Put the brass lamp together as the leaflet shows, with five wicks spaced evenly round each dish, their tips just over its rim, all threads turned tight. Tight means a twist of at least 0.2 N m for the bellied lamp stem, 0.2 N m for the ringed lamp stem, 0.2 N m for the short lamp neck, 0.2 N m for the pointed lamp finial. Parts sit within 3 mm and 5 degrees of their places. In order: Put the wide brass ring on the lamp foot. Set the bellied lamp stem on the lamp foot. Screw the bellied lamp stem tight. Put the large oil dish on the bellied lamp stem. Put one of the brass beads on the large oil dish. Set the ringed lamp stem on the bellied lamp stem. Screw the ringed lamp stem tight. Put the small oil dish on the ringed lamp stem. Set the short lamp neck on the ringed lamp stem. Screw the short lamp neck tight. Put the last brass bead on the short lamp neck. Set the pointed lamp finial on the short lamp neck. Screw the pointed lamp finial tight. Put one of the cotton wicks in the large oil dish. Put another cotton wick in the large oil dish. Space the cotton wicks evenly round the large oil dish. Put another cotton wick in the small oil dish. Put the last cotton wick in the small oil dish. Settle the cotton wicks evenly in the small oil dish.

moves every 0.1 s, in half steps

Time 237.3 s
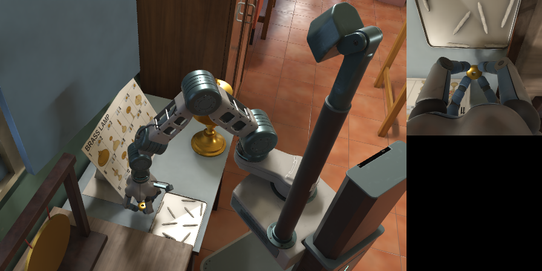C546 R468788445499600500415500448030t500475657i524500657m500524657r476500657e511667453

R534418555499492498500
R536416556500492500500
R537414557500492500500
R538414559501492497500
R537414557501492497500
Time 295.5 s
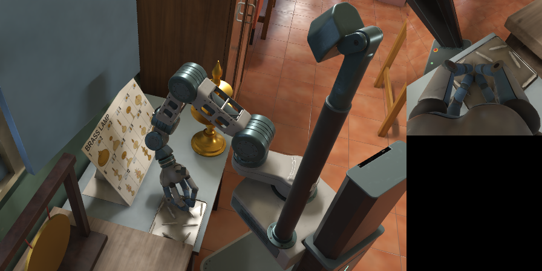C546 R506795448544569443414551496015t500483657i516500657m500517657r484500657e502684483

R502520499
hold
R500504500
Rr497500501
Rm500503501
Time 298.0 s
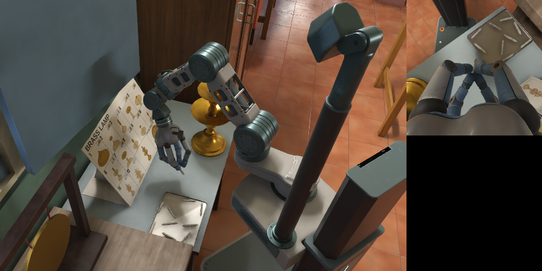C546 R497776483533585458408538504009t500483657i516500657m500511655r490500655e518667490

R488452597520498513500
R491452596518496514500
R496454596515496513500
R500454596512498507500
R506452598509498505500
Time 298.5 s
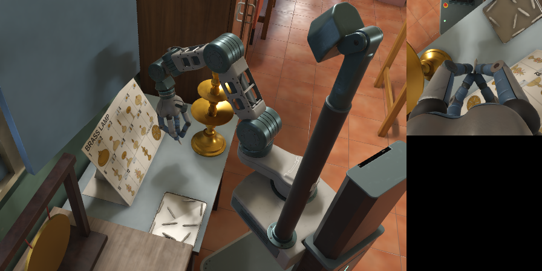C546 R495763509524593472404527507009t500483657i516500657m500511655r490500655e528662494

R512452597
R517452597501498502500
R517454597
R520454595
R526458590499498498500
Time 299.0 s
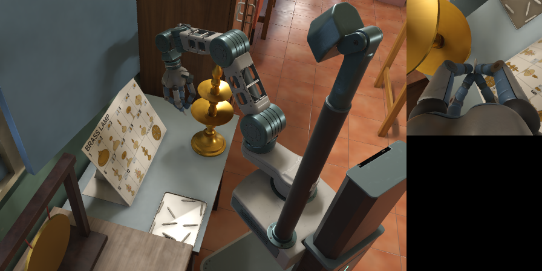C546 R499750536523594474403525506009t500483657i516500657m500511655r490500655e533665505

R545474574495498494500
R564492553489500492500
R571506530487502491500
R564514513488502490500
R542520499492500493500
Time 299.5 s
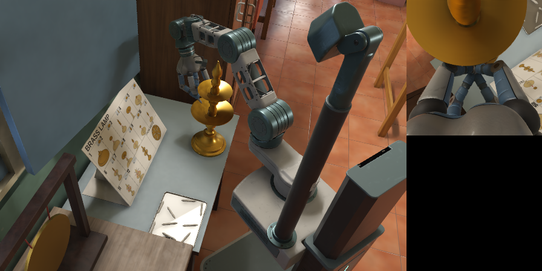C546 R514748548529589466405532504009t500483657i516500657m500511655r490500655e541670518

R524522495
R508514494
R503504496
hold
R500500500
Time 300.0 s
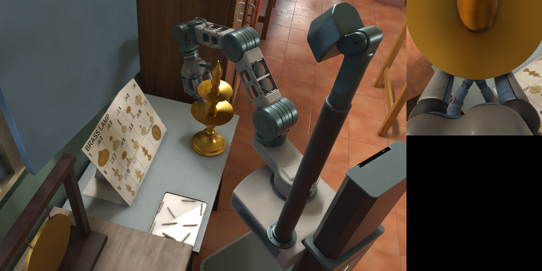C546 R518751547530589464406533503009t500483657i516500657m500511655r490500655e543670519

hold
hold
R498498501500504500500
R498498501500510500500
R499500498500510500500
R499500498500508500500
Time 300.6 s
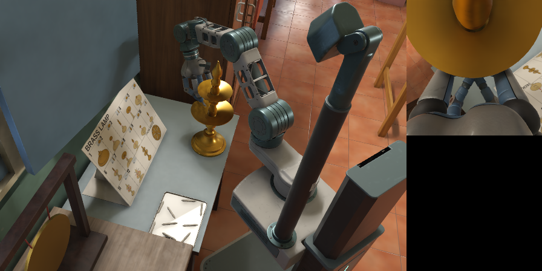C546 R517750547528589463406533508009t500483657i516500657m500511655r490500655e542669518

R500502500499508498500
R500504500497508499500
hold
hold
hold
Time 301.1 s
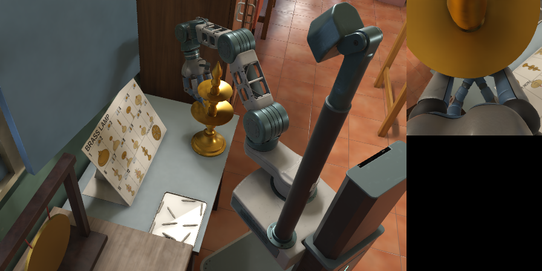C546 R517751547526588460406533512009t500483657i516500657m500511655r490500655e540670517

hold
hold
Rm500505500r495500500
hold
Rm500505500
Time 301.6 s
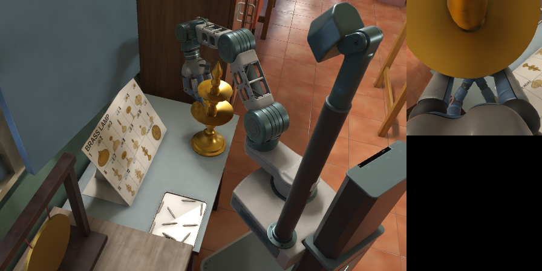C546 R517751547526588461406533512012t500483657i516500657m500514654r488500654e540670517

Rm500505500r495500500
Rm500505500r495500500
Rm500505499r495500499
Rm500505499r496500500
Rm500506500r496500501
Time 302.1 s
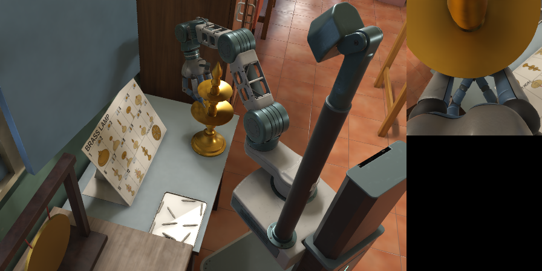C546 R517751547526588461406533512017t500483657i516500657m500519652r482500653e540670517

Rm500507502r496500502
Rm500505503r495500503
Rm500500502r497500503
R498502501m500496501r498500502
Rm500495500r499500502
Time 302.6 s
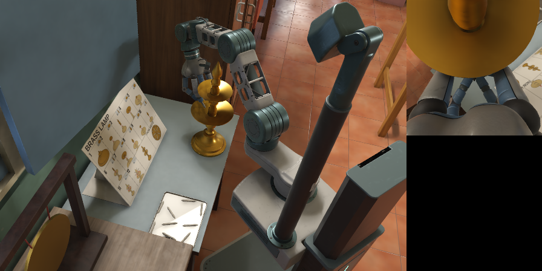C546 R517751547526588461406533512017t500483657i516500657m500518653r482500654e540670517

R498500501m500504504r498500503
R496490504m500504504r498500503
R494478510m500502503r500500502
R489462514m500499502r502500501
R486448518m500497500
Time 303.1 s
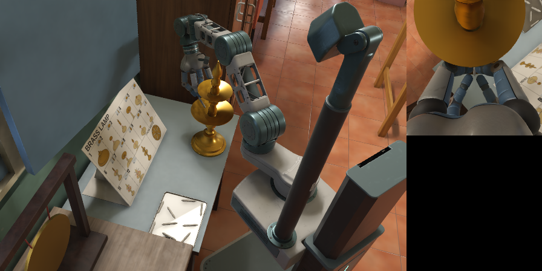C546 R515744550526588460406533512018t500483657i516500657m500520657r482500657e537672516

R480430523t500502499i498500499m500498499r502500499
R476418523502498499500t500501500i501500500m500498500r501500500
R473424500503494501500t500500501i501500500
R472438467503488501500t500499501r499500501
R470454430503482501500
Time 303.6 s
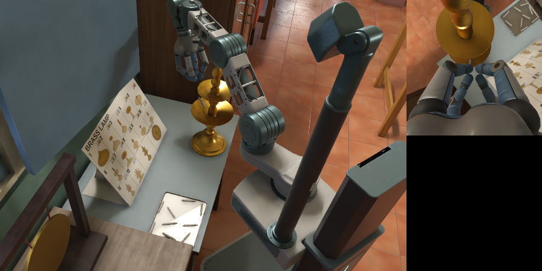C546 R509726548527589464406532507015t500483658i517500657m500518657r483500657e533673514

R470468408503480501500
R472474398504478503500
R473478395504478503500
R473484395503478501500
R474494397500478500500
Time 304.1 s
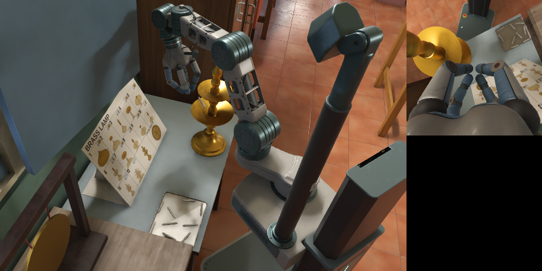C546 R501721521532591473405531489015t500483658i517500657m500518657r483500658e533658491

R476506398500478500500
R477516400499478498500
R481528402496478497500
R482540404496478497500
R482548404496478497500
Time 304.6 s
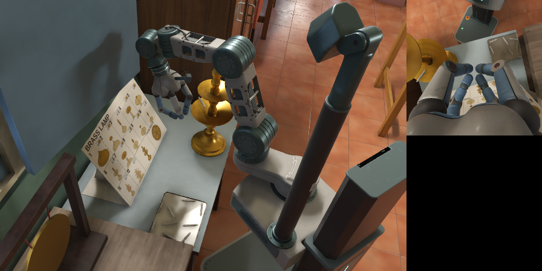C546 R496728494539590480411532469015t500483658i517500657m500517657r483500658e533653476

R484552405495478498500
R484556405494478496500
R484556405494478496500
R488556408496480496500
R492558408496480496500e464508451
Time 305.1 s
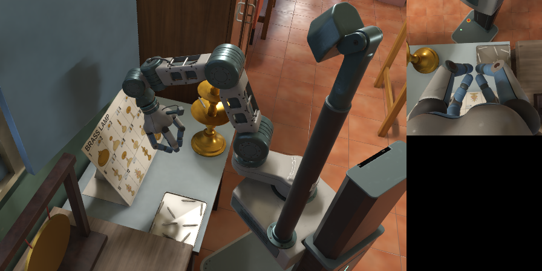C546 R492743468547587485420534450015t500483658i517500657m500517657r483500658e526654466

R500560411496478496500
R507562414497476495500
R517564418499476494500
R525566421500478491500
R535568422502476490500
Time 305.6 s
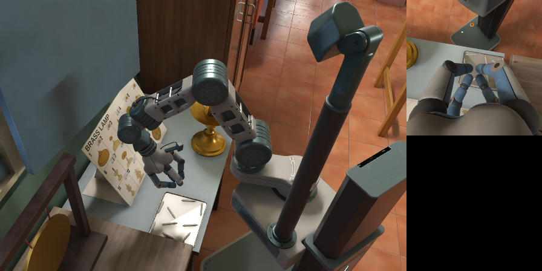C546 R497760446556583495436539434015t500483658i517500657m500517657r483500658e516658453

R541570429501476488500
R538574437500480491500
R532582446500482491500
R523588462501488493500
R514590475500492496500
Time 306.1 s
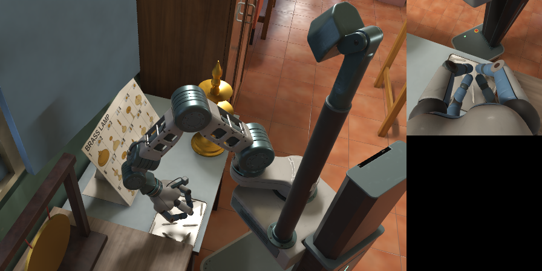C546 R506782432563577506451545425015t500483658i517500657m500517657r483500658e504669438

R507576488
R503556496
R501528502
hold
hold
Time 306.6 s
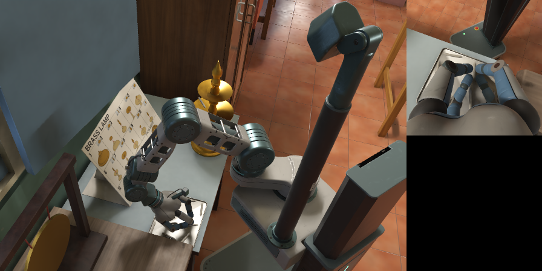C546 R506792431563577506452545424015t500483658i517500657m500517657r483500658e498678436

R500500500
hold
hold
hold
R500514500
R502528499500498500500
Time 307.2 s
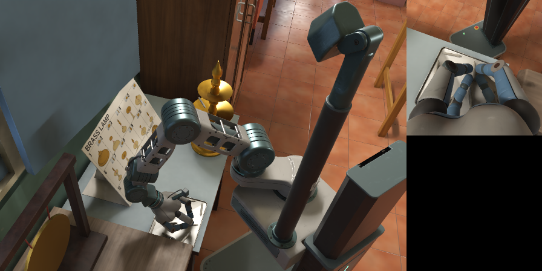C546 R506794431563577506452545424015t500483658i517500657m500517657r483500658e497679436

R502528499
R500520500
hold
R500504500
hold
Rr497500501
Rm500494499r506500498
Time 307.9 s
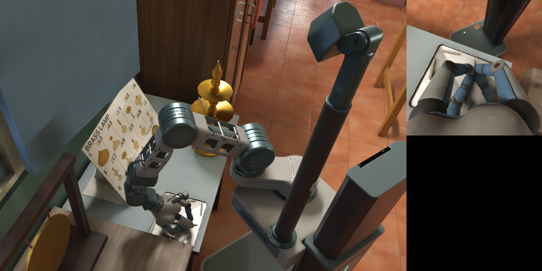C546 R506798431563577506453545424013t500483658i517500657m500515656r485500656e495682435

Rm500489494r511500494
Rr510500495
Rm500495497r505500497
Rm499495497r505501497
Rm499495497r505501497
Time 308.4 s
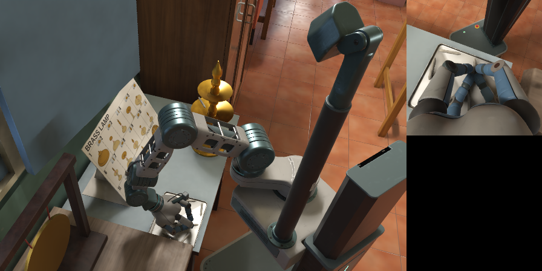C546 R506798431563577506453545424009t500483658i517500657m500511654r490500654e495682435

Rm499496497r505501497
hold
hold
hold
R500478509
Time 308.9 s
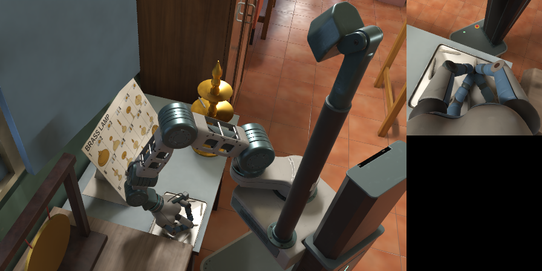C546 R506797431563577506453545424009t500483658i517500657m500511654r490500654e495682435

R499456521501498502500
R499442547500498504500
R495436572501498506500
R496430587503496505500
R497428589503496505500
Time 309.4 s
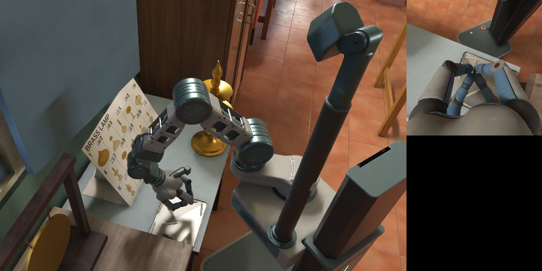C546 R505781448559581508452543423009t500483658i517500657m500511654r490500654e505669445

R497430589502496504500
R496432591502494504500
R499434592499492503500
R501436593497490504500
R500438596497488504500
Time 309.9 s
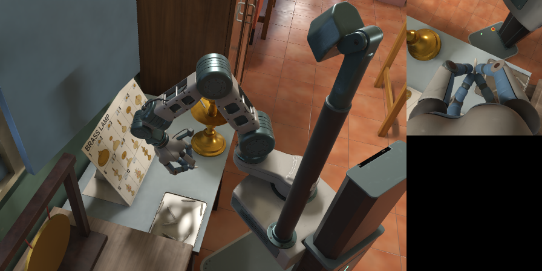C546 R505763472554584510455539420009t500483658i517500657m500511654r490500654e519659460

R500440596497486504500
R503444597496486504500
R504450598496486504500
R508460603497488504500
R511472604500490504500
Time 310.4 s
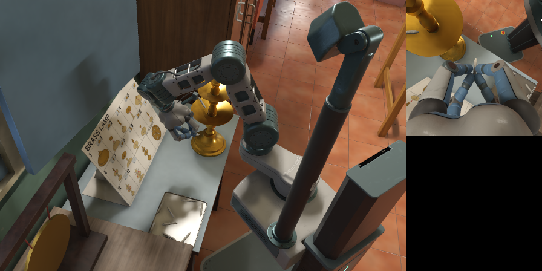C546 R506750499549587512462533413009t500483658i517500657m500511654r490500654e529656473

R514484609502492504500
R516492608503492505500
R517498598503492505500
R517502583504494504500
R515512553
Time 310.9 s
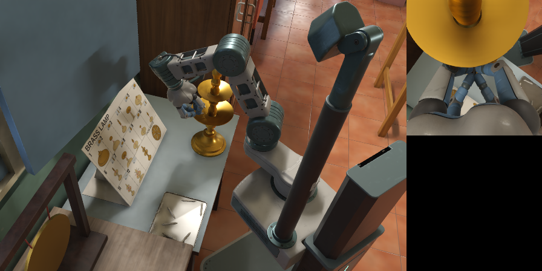C546 R510748524544589516466532412009t500483658i517500657m500511654r490500654e532657484

R512518525
R508514507
hold
R500500500
hold
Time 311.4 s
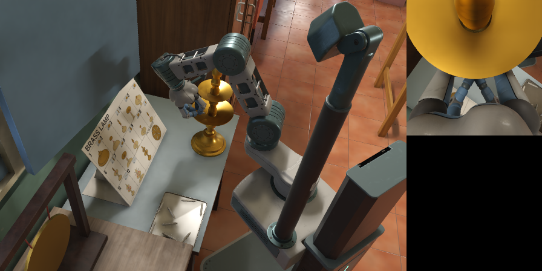C546 R511751526544588516466533412009t500483658i517500657m500511654r490500654e533658486

hold
Rm500505500r495500500
hold
Rm500505500r495500500
Rm500505500r495500500
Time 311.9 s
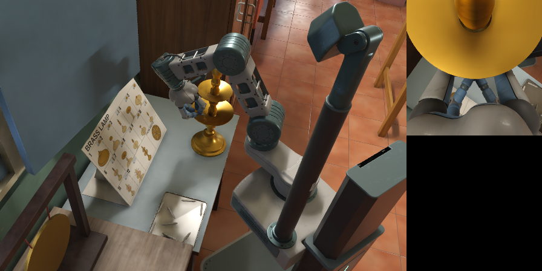C546 R511751526544588516466533412014t500483658i517500657m500516654r485500654e533658486

Rm500504501r495500501
Rm500501502r497500503
Rm500498501r500500502
Rm500495500r502500501
Rm500496501r501500502
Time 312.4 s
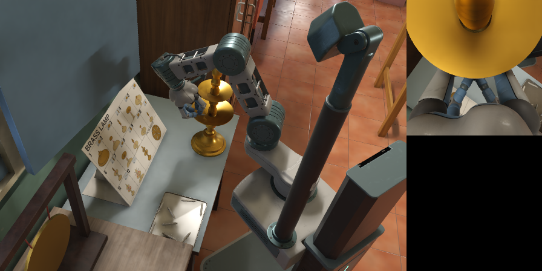C546 R511751526544588516466533412013t500483658i517500657m500515654r485500655e533657486

Rm500502502r499500502
Rr495500503
Rm500504501r492500503
R498500501r493500502
R495490498m500501500r498500501
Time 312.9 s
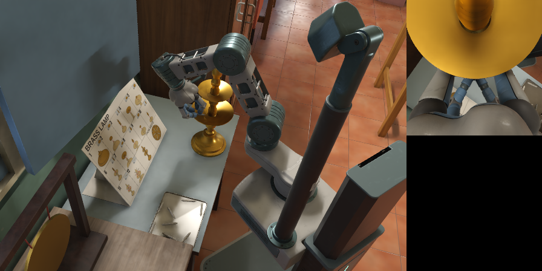C546 R511750526544588516466533412015t500483658i517500657m500517656r483500656e533657486

R488480495498500501500i499500500m500499500r501500500
R485480487499504503500t500499500m500497500r503500499
R484492477499512503500m500499501r502500500
R480512450497528504500r500500501
R471528423496542506500t500501500m500501501r499500501
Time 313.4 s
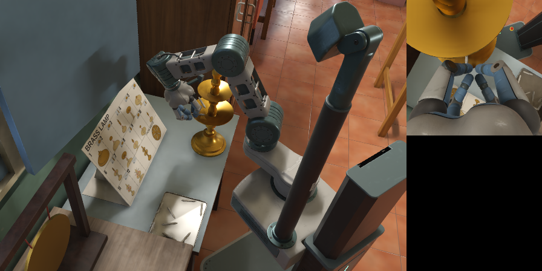C546 R506749518543590509453531417015t500482658i516500657m500516657r484500657e532657484

R467536407496550506500i501500501m500501501e487496482
R467542402496554504500i501500500r499500500
R467548401495554503500
R470552403494552501500
R475558403490550498500
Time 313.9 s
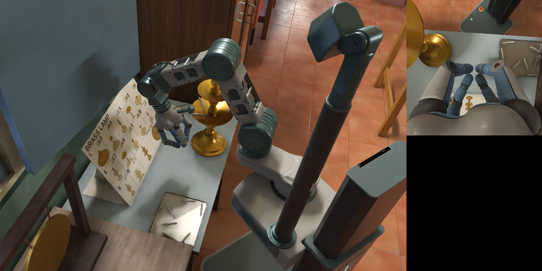C546 R498762491541590486420528447014t500483658i517500657m500517658r483500657e525658479

R477562404489548496500
R478562406491548495500
R480562405492548493500
R483566403490548489500
R486566404489548487500
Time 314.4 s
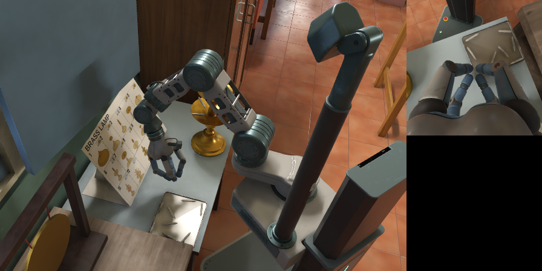C546 R493779465538585463407534483014t500483658i517500657m500517658r483500657e512666476

R487564406488548486500
R490562411489546483500
R492552435491534487500
R496538460494520492500
R499522480496510497500
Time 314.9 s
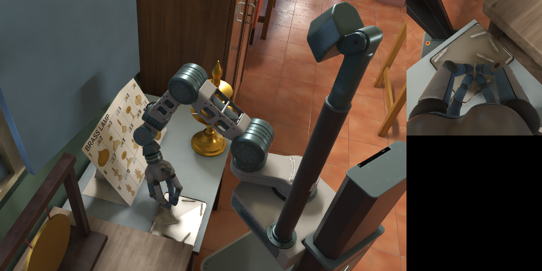C546 R491792447535578447411545508014t500483658i517500657m500517658r483500657e502679476

R499508494498504501500
hold
hold
hold
R502516499
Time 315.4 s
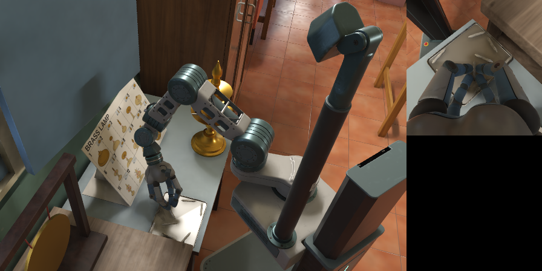C546 R490792447533578447411544509014t500483658i517500657m500517658r483500657e502680477

R502530499500502500500
R500528500
R500518500
R500510500
hold
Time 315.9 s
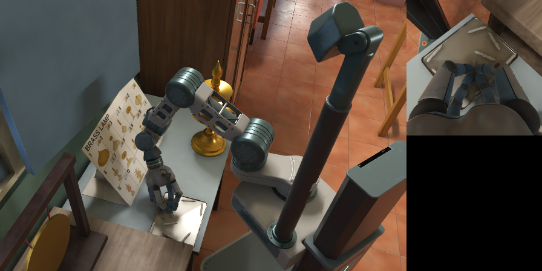C546 R491798447533578446411545509012t500483658i517500657m500514657r485500656e500684478

Rm500503501r498500501
hold
Rm500492497r506500499
Rm500489494r511500494
Rm500490495
R502500499m500495497r506500496
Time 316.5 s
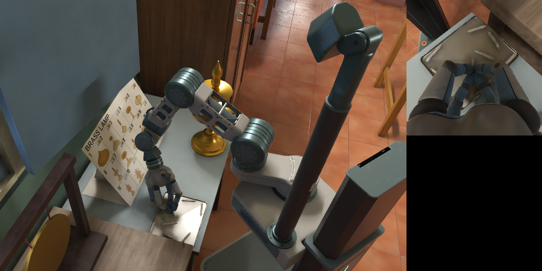C546 R490798447533578446411544510008t500483658i517500657m500510655r489500655e500684478

Rr505501497
Rm499496498
Rm499496498
hold
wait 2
R500474500
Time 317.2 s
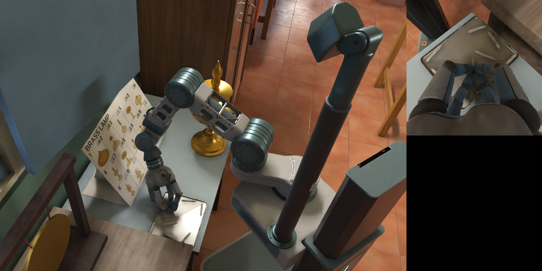C546 R491798447533578446411544510008t500483658i517500657m500510655r489500655e500684478

R500446500
R500416500
R500396500
R500388500
R503386501
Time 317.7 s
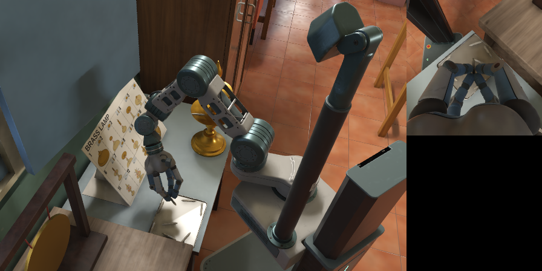C546 R490775447532578447411544510008t500483658i517500657m500510655r489500655e510668474

R503386501
R504388504499500498500
R512398514502504499500
R520408523504508500500
R532418538507512501500
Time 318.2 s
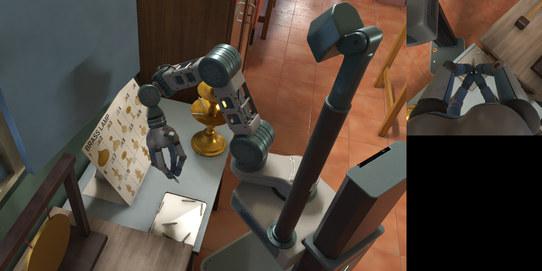C546 R493747450530580448411543514008t500483658i517500657m500510655r489500655e525656470

R543430550510516502500
R553442563513522503500e576470487
R562452572515526504500
R569460577515528504500
R573466584515528504500
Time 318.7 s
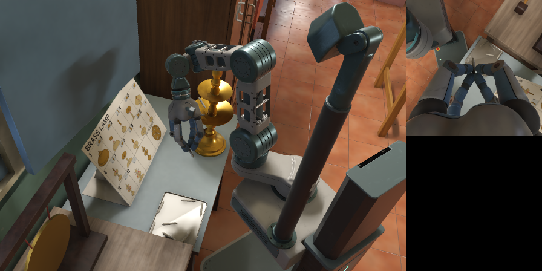C546 R507732466516587454414536538008t500483658i517500657m500510655r489500655e547648466

R576472585513530503500
R577476583510528502500
R578482582509528500500
R580488581506526499500
R584492579504526498500
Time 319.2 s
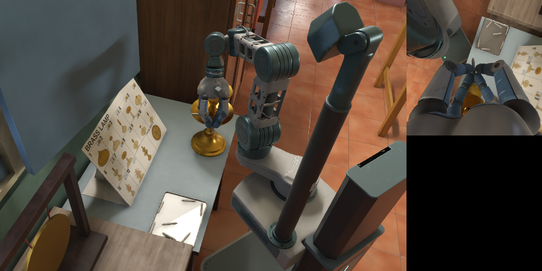C546 R527726489502592460427529562008t500483658i517500657m500510655r489500655e560647464

R585496581503524496500
R585498581503524496500
R586500580500524496500
R586500580500524496500
R586498580500524496500
